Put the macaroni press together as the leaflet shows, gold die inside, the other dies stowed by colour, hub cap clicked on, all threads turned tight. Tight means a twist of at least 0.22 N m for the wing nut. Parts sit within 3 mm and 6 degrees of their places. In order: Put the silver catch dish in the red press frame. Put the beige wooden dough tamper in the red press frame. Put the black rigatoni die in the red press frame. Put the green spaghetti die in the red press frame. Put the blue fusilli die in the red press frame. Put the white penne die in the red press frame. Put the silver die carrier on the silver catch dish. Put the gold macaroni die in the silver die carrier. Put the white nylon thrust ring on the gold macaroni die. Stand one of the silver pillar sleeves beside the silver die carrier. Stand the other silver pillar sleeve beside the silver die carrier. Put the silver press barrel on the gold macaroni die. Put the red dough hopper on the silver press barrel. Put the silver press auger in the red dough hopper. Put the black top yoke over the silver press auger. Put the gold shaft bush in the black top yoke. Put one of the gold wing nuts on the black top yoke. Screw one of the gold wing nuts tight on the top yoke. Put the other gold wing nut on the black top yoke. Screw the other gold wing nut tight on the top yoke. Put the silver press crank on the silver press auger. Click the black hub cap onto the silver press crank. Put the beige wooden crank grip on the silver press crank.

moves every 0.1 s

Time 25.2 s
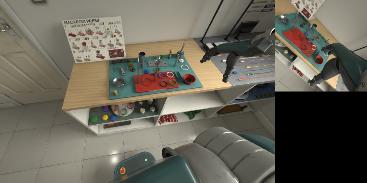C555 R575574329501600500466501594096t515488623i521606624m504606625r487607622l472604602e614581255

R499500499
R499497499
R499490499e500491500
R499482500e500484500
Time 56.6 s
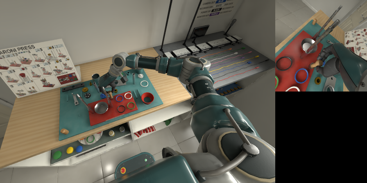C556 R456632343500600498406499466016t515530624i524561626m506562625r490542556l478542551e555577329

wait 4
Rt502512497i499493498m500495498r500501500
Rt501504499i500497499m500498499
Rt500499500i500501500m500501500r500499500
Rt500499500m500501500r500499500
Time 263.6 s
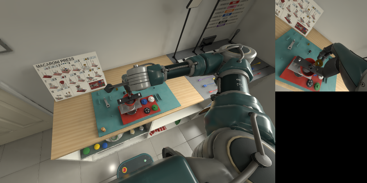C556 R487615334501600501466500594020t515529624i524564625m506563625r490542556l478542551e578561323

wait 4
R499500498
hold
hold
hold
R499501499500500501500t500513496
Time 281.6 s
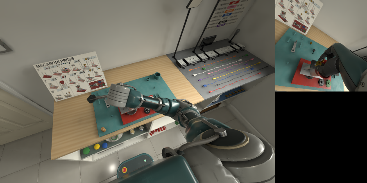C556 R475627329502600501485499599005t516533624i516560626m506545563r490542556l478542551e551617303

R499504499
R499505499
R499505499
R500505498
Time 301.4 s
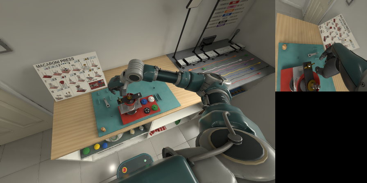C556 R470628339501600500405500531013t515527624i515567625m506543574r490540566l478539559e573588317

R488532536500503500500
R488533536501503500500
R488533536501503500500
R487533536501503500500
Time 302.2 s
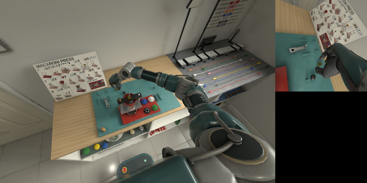C556 R461656370500600499408501538013t515527624i515567625m506543574r490540566l478539559e553596320

R488533535501504500500
R488533533501503500500
R490531527501503500500
R493525518
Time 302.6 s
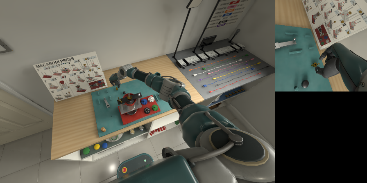C556 R457671383500600498409501542013t515527624i515567625m506543574r490540566l478539559e535599320

R497517508
R499507502
hold
hold
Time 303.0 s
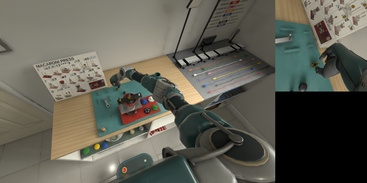C556 R456676386500600498410501543013t515527624i515567625m506543574r490540566l478539559e529600319

hold
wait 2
R500498498
hold
hold
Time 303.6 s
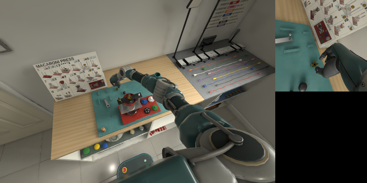C556 R456676386500600499410500543013t515527624i515567625m506543574r490540566l478539559e529600319

hold
R500505497t500502500
R500512497t500507499i500496499m500500499r500501499l500500499
R499517497t500502500i500499500m500501500r500501500l501500500
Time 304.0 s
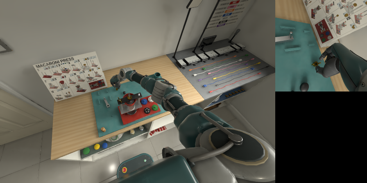C556 R456679386500600499410500543009t515531624i515565625m506543574r490540565l478539559e528601319

R499517498t500505499i500496499m500500499r500500499l500500499
R500512498t500497501i500501501m500500501r500500501l500500501
R500506498
hold
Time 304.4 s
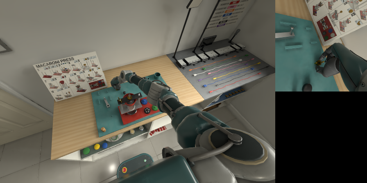C556 R456684386500600498410500543010t515530624i515565625m506543574r490540566l478539560e523602317

Rt500497500
hold
Rt500505500i500496500
Rt500505500
Ri500495500
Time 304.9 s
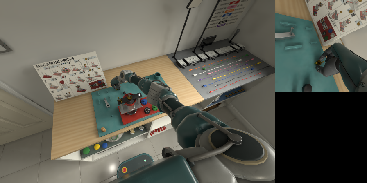C556 R456684386499600499410500543006t515532624i515564626m506543574r490540566l478539560e522602317

R501500498t500505500i501494500
Rt499500500i501493500
Rt500504499i501495498r500500499
Rt501508497i501491496m500500497r500500497l501500498
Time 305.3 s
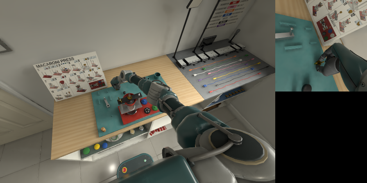C556 R456684386499600499410500543005t515533625i516561626m506543574r490540566l478539560e523602317

Rt502513496i502488495
Rm500500497r500500497l501500497
Rm500500497r500500497
Rt501511497m500500497l501500497
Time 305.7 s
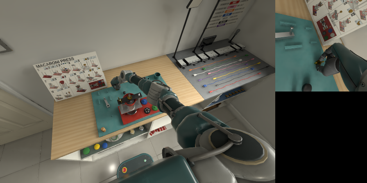C556 R456684386500600499410500543004t516534624i516561625m507544571r491540562l479539557e523602317

Rm500500497r499500497
hold
Rt500505498i500494498r500500499
Rt500499500i500499500m500500501r501500501l500500501
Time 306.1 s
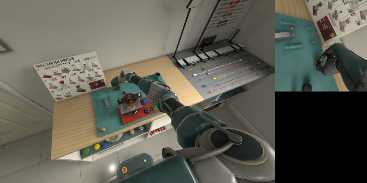C556 R456684386500600499410500543004t515533624i515561625m507544568r490540560l479539555e523602317

Ri500501500
Rt500499500i500502500r500500501
Rt500498500i500503500
Rt500497500i500503500
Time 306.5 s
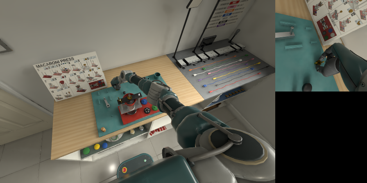C556 R456684386500600498410500543006t515532624i516563625m507544569r491540561l479539556e523602317

Rt500495500i500505500
Rt500495500i500506500
Rt500495500
Ri499505501
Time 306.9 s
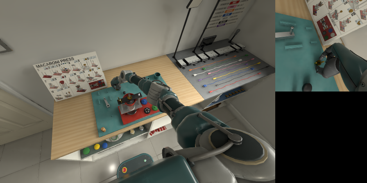C556 R456684386500600498410500543013t515528624i516567625m507544569r491540561l479539556e523602317

R499495498t500497501
R499488497t500499501m500500505r499500505l500500504
R499482497t500505499i500496499m500500504r499500504l500500503
R500479497t500511498i501490498m499500500r499501500l500501500
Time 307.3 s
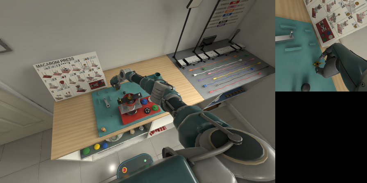C556 R456679385500600499410501543012t515529624i515567625m507544573r490540565l479539559e527602318

R500483497t499500500i500498500m499500502r500500501l500500501
Rt500496501m500500502r500500502
Rt500494501r500500502
R499499498r500500501
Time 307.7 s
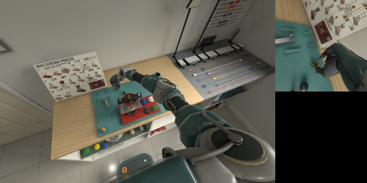C556 R456676385500600499410501543013t515527624i515567625m506544574r490540566l479539559e530601319

hold
R500496498
R499491498500501500500
R499493498500503500500
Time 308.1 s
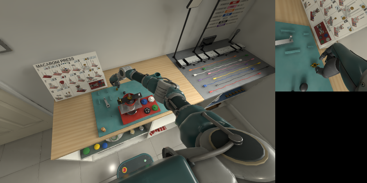C556 R456674385500600499410500544014t515527624i515567625m507544574r490540566l479539559e531600319

R500502499
R500507498500502500500
R499504498
hold
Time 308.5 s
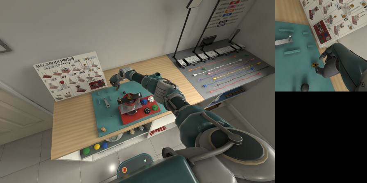C556 R456676385500600498411501546014t515527624i515567625m507544574r490540566l479539559e531601319

hold
R500506499500501500500t500501500i500499500
R500512500500502500500
R499517499500502500500
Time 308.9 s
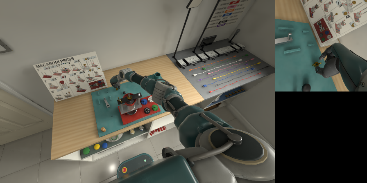C556 R456680385500600498412501548013t515528624i515567625m507544574r490540566l479539559e528602318

R499516499
R500512498
R500505498
R500501498
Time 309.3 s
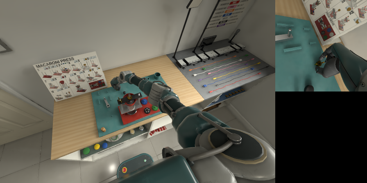C556 R456684385499600498413500548012t515528624i515566625m507544574r490540566l479539559e524603317

hold
Ri499500500
Rt500502500i500498500
Rt500505500i500495500
hold
Rt500506500i500494500
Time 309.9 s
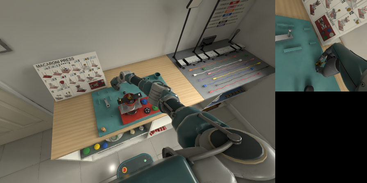C556 R455684386499600498413500548008t515531625i515564626m507544574r490540566l479539559e524603317

Rt500505500i501493500
Rt500505500i501493500
Rt500503499i501494498
Rt500507497i501490496m500500498r500500498l500500499
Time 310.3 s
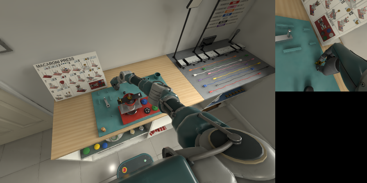C556 R455684386499600499413500548005t515533625i515562627m507544574r490540566l479539559e524603317

Rt501511496i502486495m500500497r500500497l501500497
Rm500500497r500500497
Rm500500497r500500497l501501497
Rm500500497r500500497
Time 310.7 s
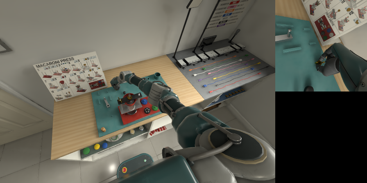C556 R455684385499600498413500549004t515534624i515561626m507544571r490540563l479539556e524603317

Rm500500497r500500497l500500498
Rm500500497r500500497l500500498
hold
R502500498m500500497r500501497l500501498
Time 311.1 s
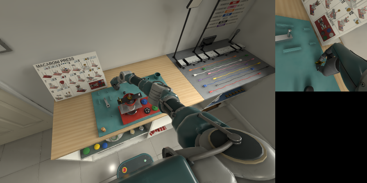C556 R455684385499600498413500549004t515534624i515561626m507544567r490540559l479540554e524603317

R503492497
R505482495500501499500m500500497l500501498e523494507
R509470489500504500500e541492509
R514463483500508500500m500501498r500501499l500501499e549492506
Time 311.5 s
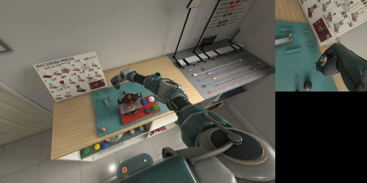C556 R459675383500600499415500552004t515534624i515561626m507544564r490541557l478541551e534601319

R519461478500510500500
R522460475500511500500
R524461472500511500500r499502499
R526463471499511500500
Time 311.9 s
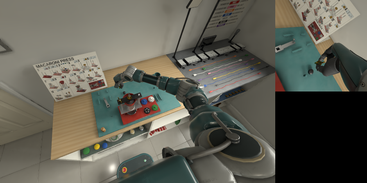C556 R468658373500600501424500565004t515534624i515561626m507545563r490543556l478542551e556598318

R527464471499512500500
R527465471499512500500
R527465470499511500500
R527465470499511499500
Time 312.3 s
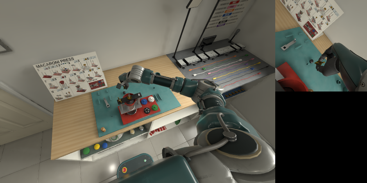C556 R480643362500600501436499577004t515534624i515561626m507545563r490543556l478542551e571595313

R527465470499511499500e529484492
R527465470499511499500e527482493
R528465471499511500500
R528468470499511500500
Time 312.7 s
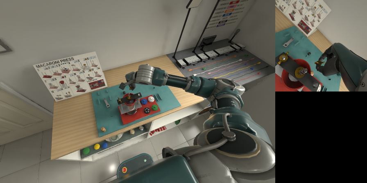C556 R492629349500600501450499587004t515534624i515561626m507545563r490543556l478542551e583588309

R527475471499510499500
R524483474499509499500
R516495481499506499500
R508506489
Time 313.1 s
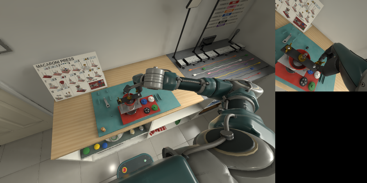C556 R500623340500600501460499592004t515534624i515561626m507545563r490543556l478542551e591583305

R503508495
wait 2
R499500499
R499500499500501500500
R499502499498501500500
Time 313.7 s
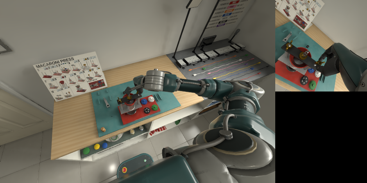C556 R501625340501600500460500592004t515534624i515561626m507545563r490543556l478542551e592584304

R500504500496501500500
R500504500497501500500
R499504499
R499505499
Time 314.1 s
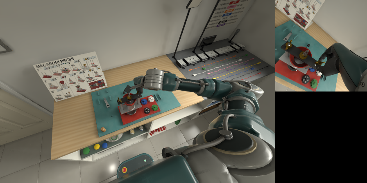C556 R501627340501600496461504592004t515534624i515561626m507545563r490543556l478542551e592584304

R499505499
R499504498
R499504498
R499505499
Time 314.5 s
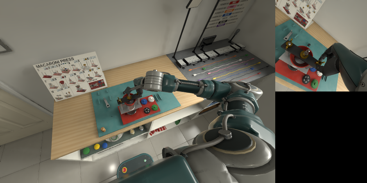C556 R501629340501600496461504592004t515534624i515561626m507545563r490543556l478542551e592585303

R500505499
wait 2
Ri502489497
Rt500505499i501495499
Rt500499500i500501500
hold
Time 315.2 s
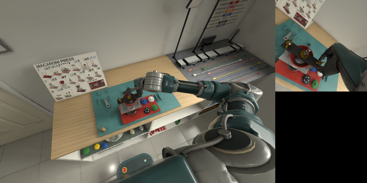C556 R501630340501600497461503592006t516532625i516561626m507545563r490543556l478542551e592585303

Rt500498500i500502500
Rt500498500i500502500
Rt500496500i499504500
Rt500491500i499509500m500498503r500498504l501498502
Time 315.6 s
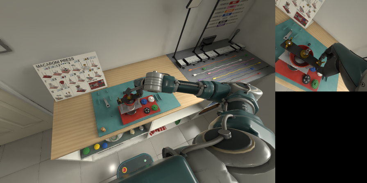C556 R501631340501600496461504592010t516530625i515564626m507545563r490543556l478542551e592585303

Rt500493500m500499504r500499504l500499503
Rm499499507r500498507l501498506
Rm499500506r500500504
Rm500500506r500500503l500500502
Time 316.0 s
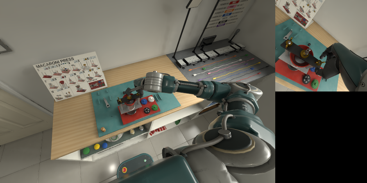C556 R501631340501600496461504592020t515523625i515572626m506543569r490541562l478540556e592585303

Rm500499503r500500502l500500502
Rm500500502r500500502
Rm500500502
Rr500500501l501500501
R499499499r500499501
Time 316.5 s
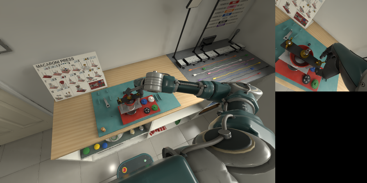C556 R501631340501600496461504592020t515523625i515572626m506543574r490541565l479539559e592585303

R499498498502496501500m500501500
R500499496505491503500
R502499495507488504500
R503499495508487504500
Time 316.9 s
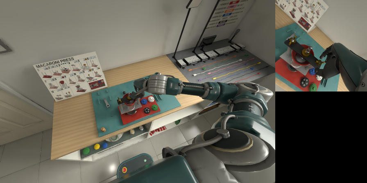C556 R501630340497600504449495586020t515523625i515572626m506544574r490540566l479539559e596583300

R502499496508486504500
R501500496508486504500
R507501497508491505500
R516502496507497506500
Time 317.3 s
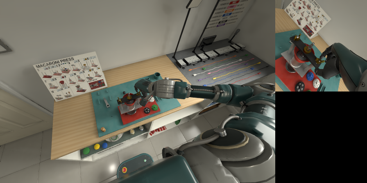C556 R504630339490598515437482576021t515523625i515572626m506544574r490540566l479539559e603577294

R520502494507500506500
R518502492508500507500
R512502490i500496499
R505501488502500502500
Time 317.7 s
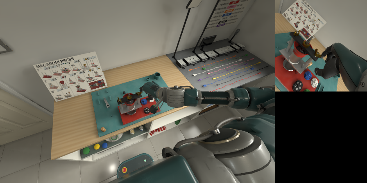C556 R510631337483596523438471573022t515523625i515575626m506544574r490540566l479539559e609567287

R497500488i501494499
R491500487
R486500489i501495499
R481500492i501496499
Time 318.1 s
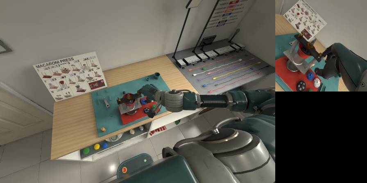C556 R506631333482595524439470574019t515523625i515569625m506544574r490540566l479539559e608570287

R480500497
R481500502
R487500507i500503501
R493500510i500505501
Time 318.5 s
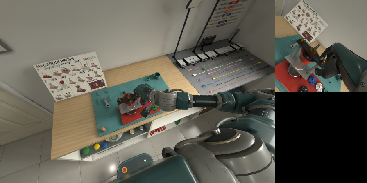C555 R500631335482596523439470573018t515523625i516566624m506544574r490540566l479539559e605578290

R501500512i499506501
R507500511i499506501
R513500509i499506501
R518500506i499504501
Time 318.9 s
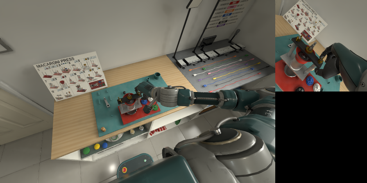C555 R504631339482596523439470573021t515523625i516574626m506544574r490540566l479539559e606576290

R520500501
R518500496i499498500
R512500491i499496499
R505500488i499494499
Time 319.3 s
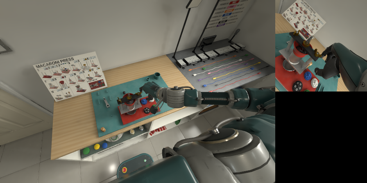C556 R510632337482595524439470573023t515523625i514576626m506544574r490540566l479539559e609568287

R497499487i500494499
R490499487i500494499
R485500489i501494499
R482500492i501495500e492515507
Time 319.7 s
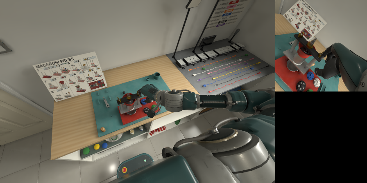C556 R506632333482595524439470574019t515523625i515569625m506544574r490540566l479539559e608571287

R480500496
R481500501i501500501
R486500506i500504501
R493500510i500505501
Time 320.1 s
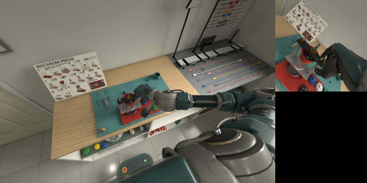C555 R500632334482596523439471574017t515523625i516566625m506544574r490540566l479539559e605578291

R501500512i499506501
R508500512i499507501
R513500509i499508500
R518500506
